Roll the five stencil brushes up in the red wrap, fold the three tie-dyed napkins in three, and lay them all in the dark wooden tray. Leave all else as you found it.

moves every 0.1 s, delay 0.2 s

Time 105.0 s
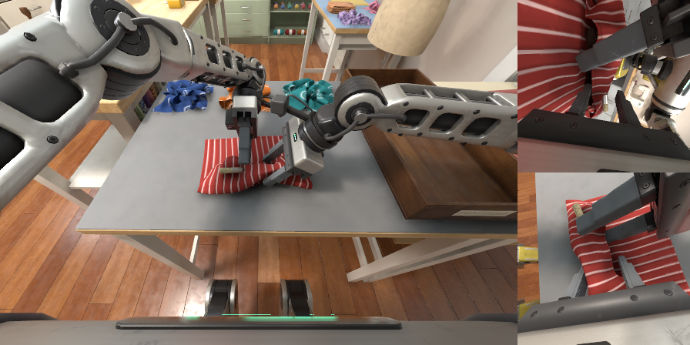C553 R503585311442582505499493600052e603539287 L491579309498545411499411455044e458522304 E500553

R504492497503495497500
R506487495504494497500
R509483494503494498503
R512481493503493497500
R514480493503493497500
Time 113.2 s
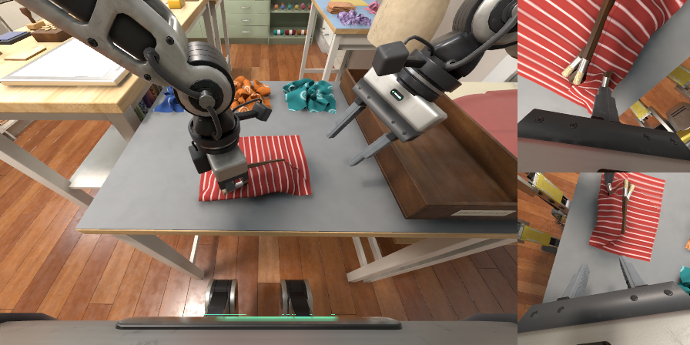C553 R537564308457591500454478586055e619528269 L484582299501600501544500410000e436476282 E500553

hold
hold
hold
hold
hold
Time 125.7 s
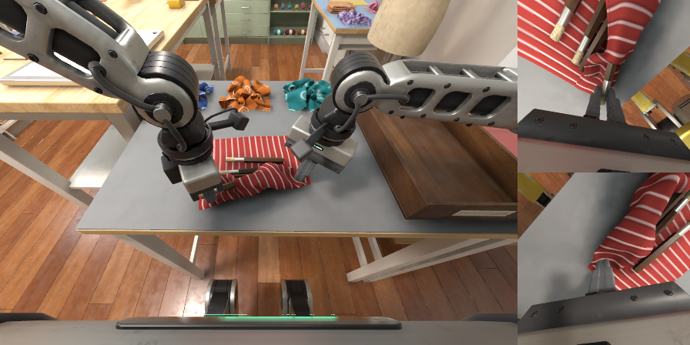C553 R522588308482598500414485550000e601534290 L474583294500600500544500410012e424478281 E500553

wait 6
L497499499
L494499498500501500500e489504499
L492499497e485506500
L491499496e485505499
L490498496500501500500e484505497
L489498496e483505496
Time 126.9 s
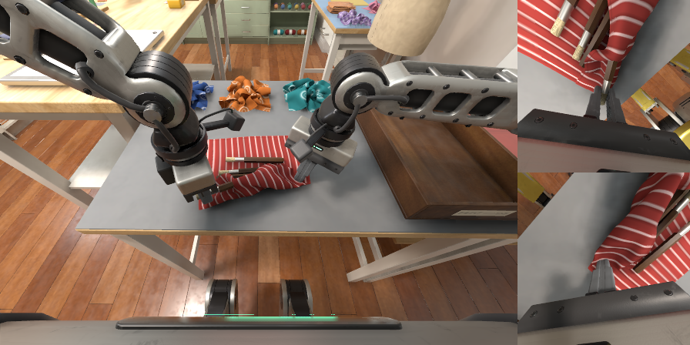C553 R522588308483598500414485550000e601534290 L472583293500600500543500410012e419480281 E500553

L489498496e483506495
L488498495500501500500e482506494
L487498495e481506493
L487498495e481507493
L488498496e482508492
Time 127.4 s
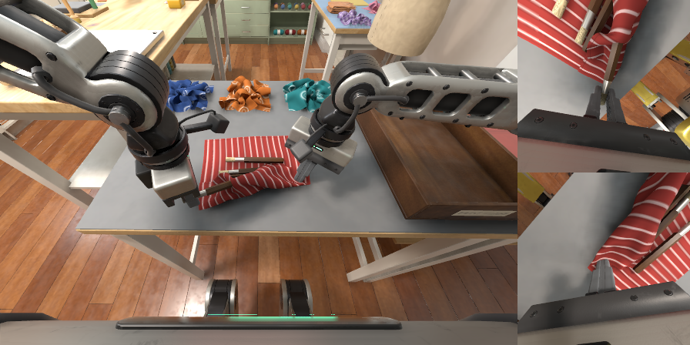C553 R522588308482598500414485550000e601534290 L465582291500600500541500409012e408483278 E500553

L487498495500501501500e482508492
L487498495e482509492
L489498495500501500500e482509491
L490499496e483510492
L490499496500501500500e484510492
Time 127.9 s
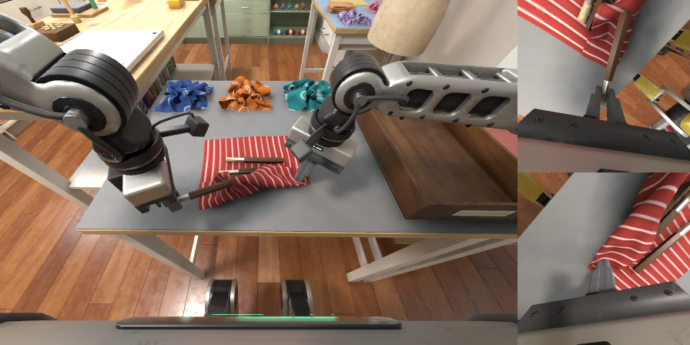C553 R522588308482598500414485550000e601534290 L458581288500600500540500408012e398488273 E500553

L491499496e486509492
L492498497500501500500e487509493
L494498498e489509494
L495500498500501500500e491509496
L497500499
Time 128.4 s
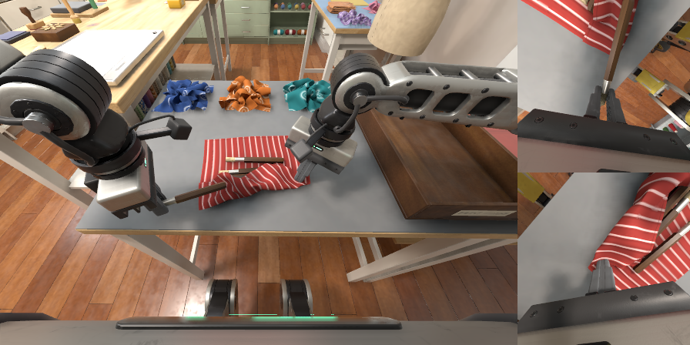C553 R522588308482598500414485550000e601534290 L453580286500600500538500408012e390494269 E500553

hold
hold
R500490500501497499510 L498496501500502500500
R500481501502495497520 L496492501500504500500e492507493
R499478501501495496500 L494490502500504500500e489510492
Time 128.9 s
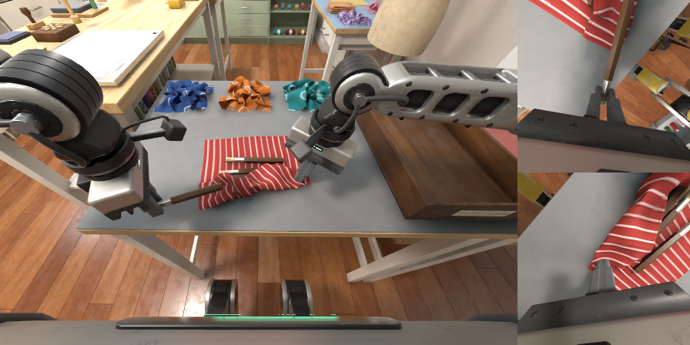C553 R522588308483599500414485549000e601533290 L452580286500600500537500407012e388495267 E500553

R498479501501494497507 L493491503500504500500e490510493
R496483502501491497500 L493492507500505500500e491511495
R493489503501488497507 L492493512500506500500e492514497
R489492504501487497500 L491494518500506500500e493515499
R486493505501486497508 L490495522500506500500e497513502
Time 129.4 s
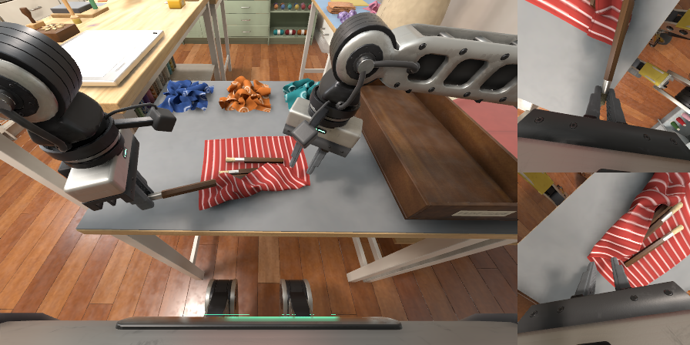C553 R520577309489599500407489536034e596527294 L449575288500600500529500404012e383502264 E500553

R484494506501486497500 L490495526500506501500e499508504
R483494506501487497507 L490495528500506500500e502503505
R483495506501487497500 L491496528500507500500
R484496505501487497507 L491497526500507500500
R487497504501487496500 L493497521501506500500
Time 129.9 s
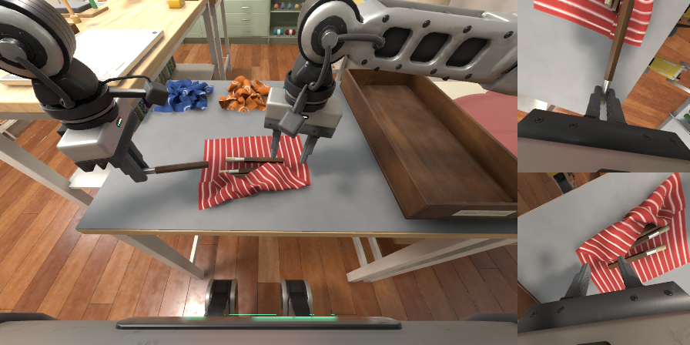C553 R512573312495600500401495510049e584524300 L443572302500600500517500401012e382505266 E500553

R490498503501488497500 L495497515501505500500
R495499502500492499500 L498498508
L500500503500501500500
hold
hold
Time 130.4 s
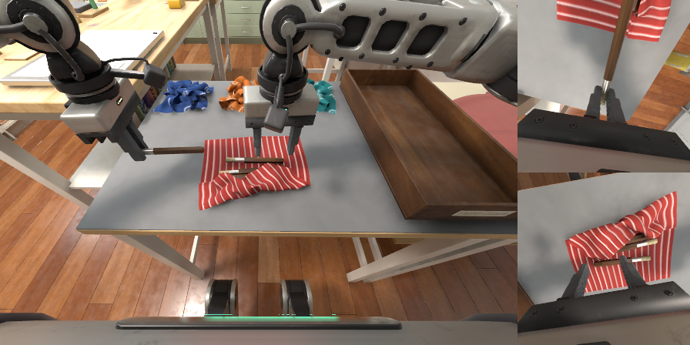C553 R507572314499600500400499490056e578523302 L440571311500600500508500400012e383506268 E500553

R501506497500499501507
R503512495500498502515
R504516494500498502500
R504518494500499503507
R504516494500499503500
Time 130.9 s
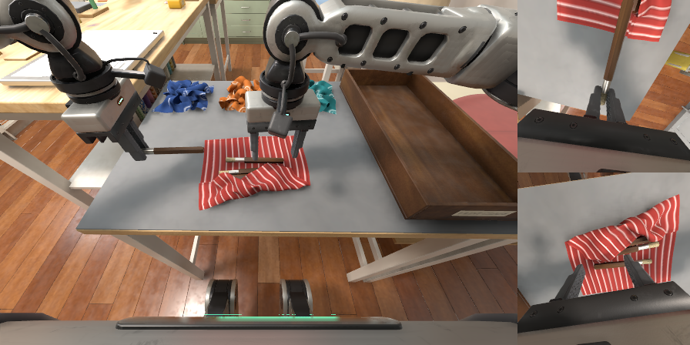C553 R507575313497600500401497488071e580526301 L440571311500600500508500400012e383506268 E500553

R503512495500498502500
R501506498
R500502499
hold
R500500500500500501500
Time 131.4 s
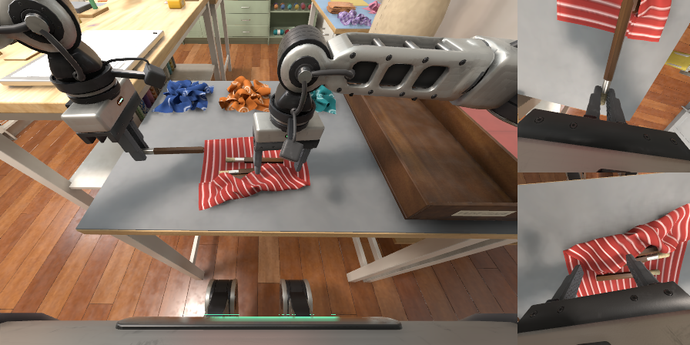C553 R509582310494600500401494486078e584529300 L440571311500600500508500400012e383506268 E500553

hold
hold
hold
R500502500
R500505500
R500506501
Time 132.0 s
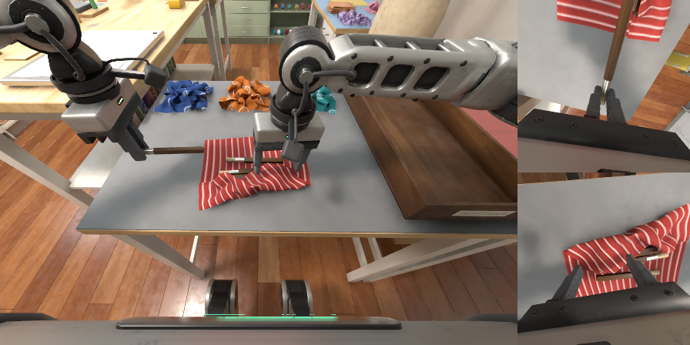C553 R509582310493600500401493486078e584530300 L440571311500600500508500400012e383506268 E500553

R500505501
R500505500
R500505500
R500503500500499500500
hold
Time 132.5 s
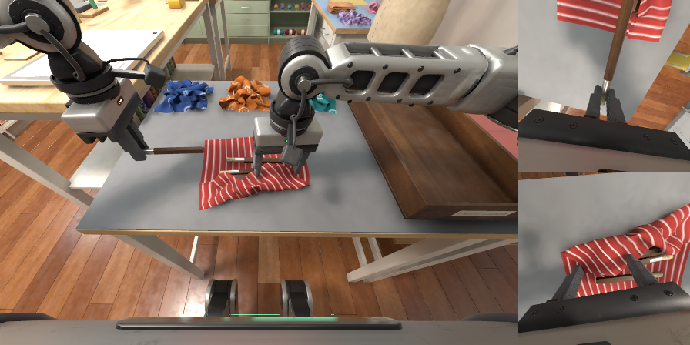C553 R509585310493600500401493486078e584531300 L440571311500600500508500400012e383506268 E500553

hold
R500500500500500500489
hold
hold
hold
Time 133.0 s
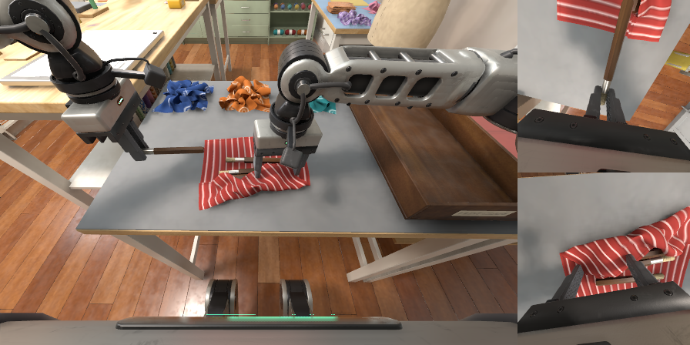C553 R509586310493600500401493485067e584531300 L440571311500600500508500400012e383506268 E500553

R500500500500500500489
hold
hold
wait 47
R500500500500500500490
hold
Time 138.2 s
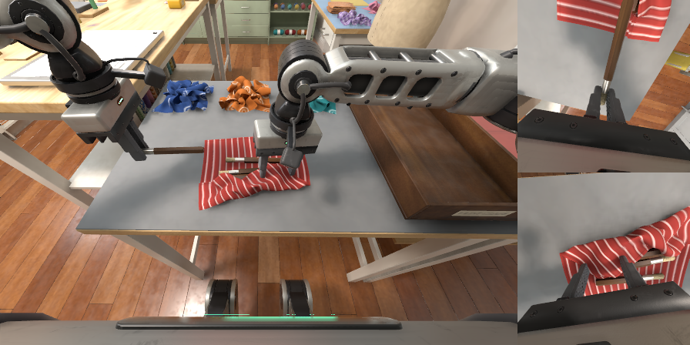C553 R509586310493600500401493485056e584531300 L440571311500600500508500400012e383506268 E500553

R500500500500500500497
hold
R500500500500500500490
hold
hold
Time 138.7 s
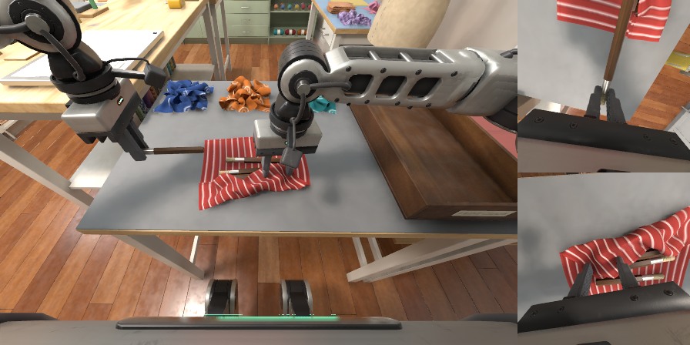C553 R509586310493600500401493485033e584531300 L440571311500600500508500400012e383506268 E500553

hold
R500500500500500500490
hold
R500500500500500499497
hold
hold
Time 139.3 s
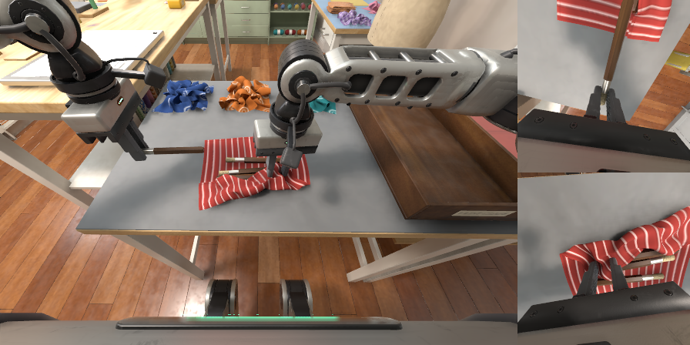C553 R509585310494600500401494485020e584531300 L440571311500600500508500400012e383506268 E500553

R500500500500500500491
hold
R500500500500500501494
R500500500500500501494
hold
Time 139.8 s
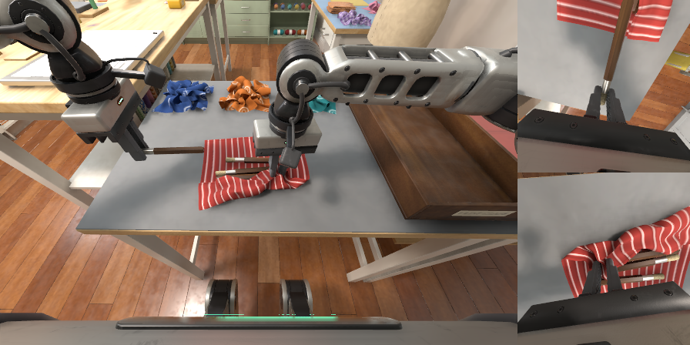C553 R509585310493600500401493485002e584531300 L440571311500600500508500400012e383506268 E500553

hold
hold
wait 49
R500494499
R500488497
R500486495501501499500
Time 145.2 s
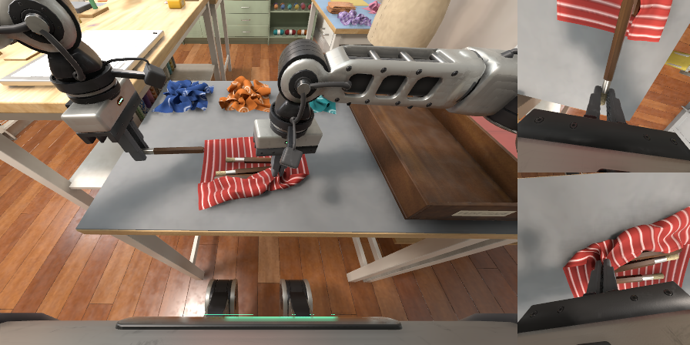C553 R509585310493600500401493485002e584531300 L440571311500600500508500400012e383506268 E500553

R501486494
R501488491500501499500
R502491489499502499500
R503494485499502499500
R504495482500502499500
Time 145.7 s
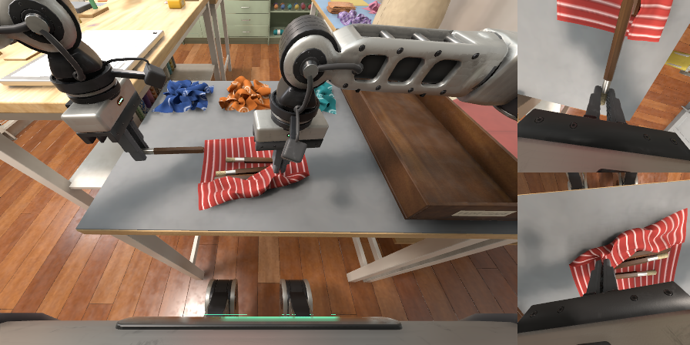C553 R509578307494600501401495487002e584527300 L440571311500600500508500400012e383506268 E500553

R504495481500502498500
R503497481500503498500
R502501482499503499500
R503505482499503499500
R503509482
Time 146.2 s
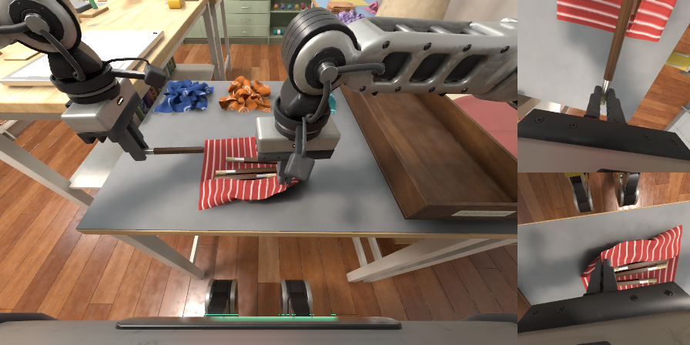C553 R511576297497600501400497492002e585525300 L440571311500600500508500400012e383506268 E500553

R503512482500502499500e499500500
R503513484500503498500e498500501
R502512485500503499500e497505502 Le501497500
R501511487499503499500
R501509490499503499500
